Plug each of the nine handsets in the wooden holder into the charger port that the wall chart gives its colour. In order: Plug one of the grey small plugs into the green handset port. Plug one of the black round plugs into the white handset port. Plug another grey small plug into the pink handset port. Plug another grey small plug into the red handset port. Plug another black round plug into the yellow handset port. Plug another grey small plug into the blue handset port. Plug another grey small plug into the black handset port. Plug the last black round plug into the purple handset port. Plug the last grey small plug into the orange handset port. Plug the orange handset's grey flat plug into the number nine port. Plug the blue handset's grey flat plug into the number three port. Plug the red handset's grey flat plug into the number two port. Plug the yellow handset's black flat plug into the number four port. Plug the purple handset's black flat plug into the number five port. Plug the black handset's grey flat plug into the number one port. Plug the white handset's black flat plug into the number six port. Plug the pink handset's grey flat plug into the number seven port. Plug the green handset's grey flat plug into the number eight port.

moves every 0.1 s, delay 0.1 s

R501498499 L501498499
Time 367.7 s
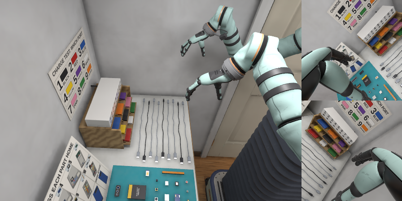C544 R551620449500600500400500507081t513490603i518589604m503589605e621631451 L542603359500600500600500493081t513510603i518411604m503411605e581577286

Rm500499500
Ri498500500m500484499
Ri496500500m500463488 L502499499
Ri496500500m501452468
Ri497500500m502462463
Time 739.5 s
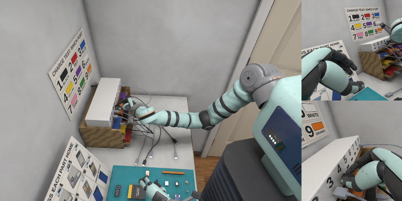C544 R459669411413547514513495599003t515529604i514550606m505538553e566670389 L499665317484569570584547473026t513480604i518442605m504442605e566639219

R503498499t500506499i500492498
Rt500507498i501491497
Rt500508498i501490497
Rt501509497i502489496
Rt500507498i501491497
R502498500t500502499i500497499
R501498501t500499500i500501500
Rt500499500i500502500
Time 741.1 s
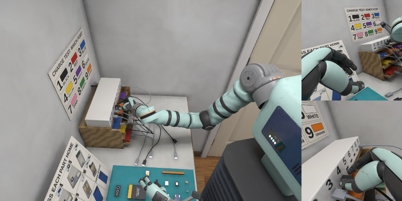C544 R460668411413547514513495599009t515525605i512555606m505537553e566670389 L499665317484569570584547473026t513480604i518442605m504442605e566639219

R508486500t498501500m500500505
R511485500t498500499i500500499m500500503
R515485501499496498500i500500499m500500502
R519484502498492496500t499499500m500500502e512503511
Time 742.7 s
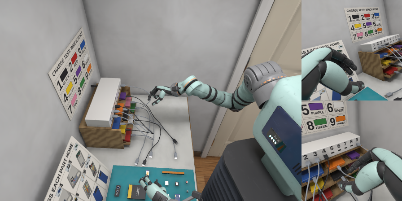C544 R504660409438566457441498581012t512522604i513557605m505536562e611665418 L499665317484569570584547473026t513480604i518442605m504442605e566639219

R525510494501481498500
R524510494501482498500
R521511493501482498500
R519512493501481498500
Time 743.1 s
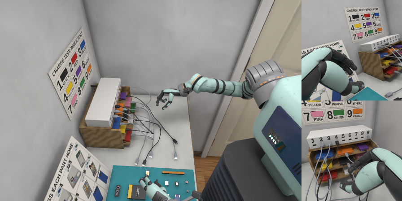C544 R514665405454569444422499562012t512522604i513557605m505536562e624654428 L499665317484569570584547473026t513480604i518442605m504442605e566639219

R517512494501481498500
R515512494500481498500
R514512494498481499500
R513512494498481500500
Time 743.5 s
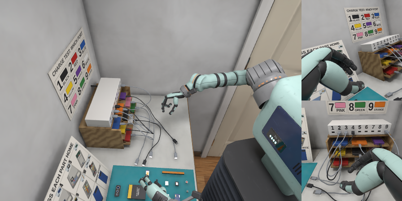C544 R522671402474570433407501537012t512522604i513557605m505536562e627639439 L499665317484569570584547473026t513480604i518442605m504442605e566639219

R513513494498481500500e491473520
R512514495498482500500e490486511
R510515495498482500500
R509515493498481500500
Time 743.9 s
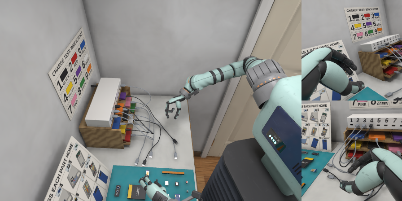C544 R527678399493568427400501510012t512522604i513557605m505536562e623633444 L499665317484569570584547473026t513480604i518442605m504442605e566639219

R508516493497481500500
R507516493497482501500
R505517493498482501500
R503517494498481500500
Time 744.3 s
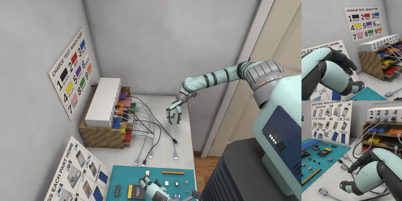C544 R530686396514565425402500482012t512522604i513557605m505536562e617640442 L499665317484569570584547473026t513480604i518442605m504442605e566639219

R501519495497481499500
R499520496496482499500
R498521496496484500500
R498521496496485500500
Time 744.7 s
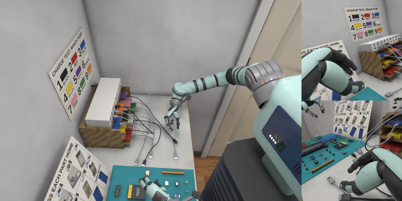C544 R530696395534560427410498456012t512522604i513557605m505536562e604647439 L499665317484569570584547473026t513480604i518442605m504442605e566639219

R499519496497488500500
R500518495498491500500
R502518495
R503516496
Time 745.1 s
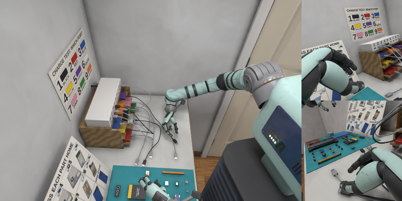C544 R530705393544557430417496444012t512522604i513557605m505536562e595652435 L499665317484569570584547473026t513480604i518442605m504442605e566639219

R504513497501500500500
R503510497
R502506498
R502503499
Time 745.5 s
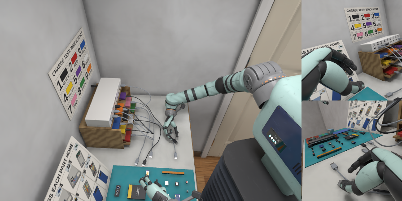C544 R531710392544557430417496444012t512522604i513557605m505536562e595655433 L499665317484569570584547473026t513480604i518442605m504442605e566639219

R501501499
hold
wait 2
R501500499500499500500
R501502499
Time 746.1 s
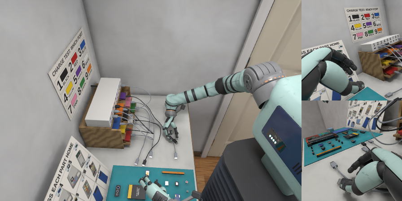C544 R531711392544557431417496444012t512522604i513557605m505536562e594655433 L499665317484569570584547473026t513480604i518442605m504442605e566639219

R501503499499499499500
R501503499
R501503500
R501503500
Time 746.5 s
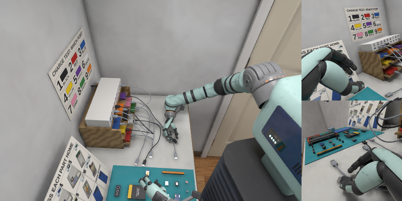C544 R531713392546556431418497443012t512522604i513557605m505536562e593656432 L499665317484569570584547473026t513480604i518442605m504442605e566639219

R501502499
R501502499
R501502499
R501502499
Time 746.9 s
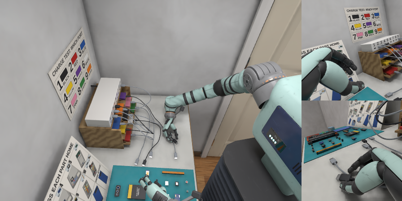C544 R531714392546556431418497443012t512522604i513557605m505536562e592657431 L499665317484569570584547473026t513480604i518442605m504442605e566639219

R501502500
R501503499
R501498499
Rt496500500
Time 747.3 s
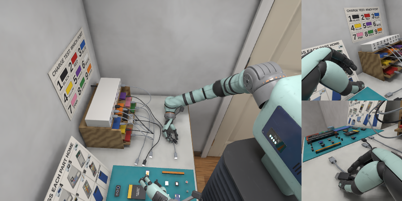C544 R531715392546556431418496443012t515522604i513556605m505536562e591657430 L499665317484569570584547473026t513480604i518442605m504442605e566639219

hold
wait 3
Rt498501500i500499500
R502499499t499504500i500496500
hold
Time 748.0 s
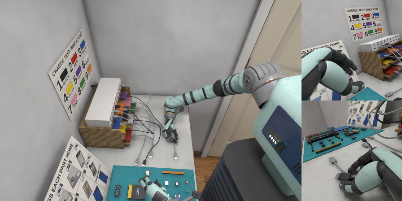C544 R531715392546556431418497443011t514522604i513556605m505536562e592657431 L499665317484569570584547473026t513480604i518442605m504442605e566639219

Rt499504500i500496500
Rt499504500i500496500
Rt498504500i500496500
Rt498505500i500495500
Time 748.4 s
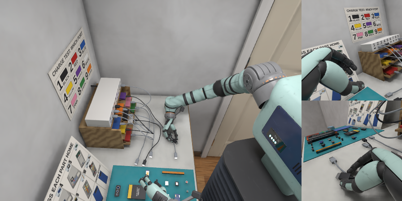C544 R531715392546556431418497443006t514526605i513552605m505536562e592657431 L499665317484569570584547473026t513480604i518442605m504442605e566639219

Rt499503499i501497499
R501500500t499508498i501492498m500500499
Rt500511497i502489497m500500497
R501499499t499511497
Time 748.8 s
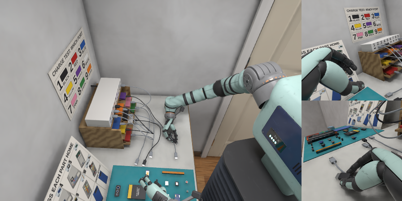C544 R531715392546556431418497443004t515527605i513551606m505536562e592657430 L499665317484569570584547473026t513480604i518442605m504442605e566639219

Rm500500497
Rm500500497
hold
hold
R501500499m500500497
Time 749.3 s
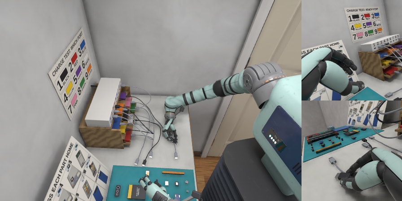C544 R531715392546556431418497443003t515528605i513551606m505536557e592657431 L499665317484569570584547473026t513480604i518442605m504442605e566639219

hold
hold
R501498499m500501498
R501496499
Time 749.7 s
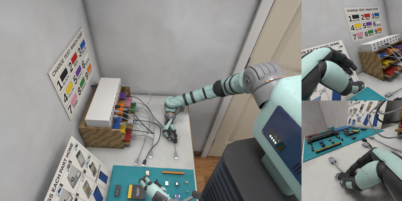C544 R531715392546556431418497443003t515528605i514551606m505536555e592657430 L499665317484569570584547473026t513480604i518442605m504442605e566639219

R501494499t499509497i501491497
R502492500t499506498i500493498
R501489501i500494498m500500502
R500487501i501494498
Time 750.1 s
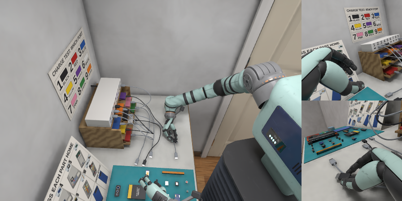C544 R531713392546556431418497443004t513527605i513551606m505537553e593656432 L499665317484569570584547473026t513480604i518442605m504442605e566639219

R500486502500503500500m500500503
R500487502500505500500
hold
R501497500
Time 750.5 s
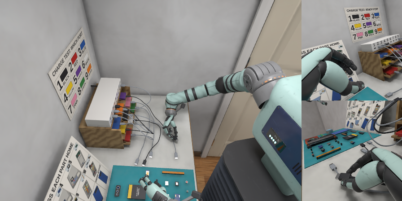C544 R531708393543556429415497447004t513527605i513551606m505537556e596654434 L499665317484569570584547473026t513480604i518442605m504442605e566639219

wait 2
R501498499
hold
R501497500
R501495500
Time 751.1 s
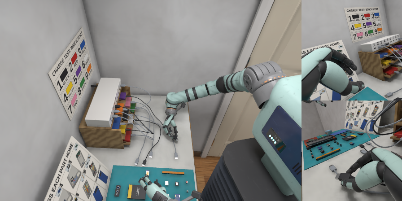C544 R531708393543556429415497447004t513527605i513551606m505537557e596654434 L499665317484569570584547473026t513480604i518442605m504442605e566639219

R501491499500501500500
R501488499
R502486500501504501500
R502485501503508501500
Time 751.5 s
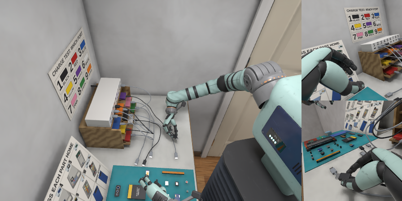C544 R531704393541556428414497448004t513527605i513551606m505537557e599652436 L499665317484569570584547473026t513480604i518442605m504442605e566639219

R501482503504510501500
R501480504504512500500
R500479506504514500500
R498478507504516501500t501507499i501492498
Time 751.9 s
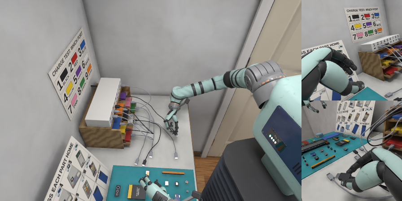C544 R530697395529561426407499463004t513528605i513551606m505537557e608646440 L499665317484569570584547473026t513480604i518442605m504442605e566639219

R497477507503517501500t501508498m500500499
R497477508502518500500t501507498
R496477508501518500500t501508498
R495478508501518501500t501509498i501490497m500500499
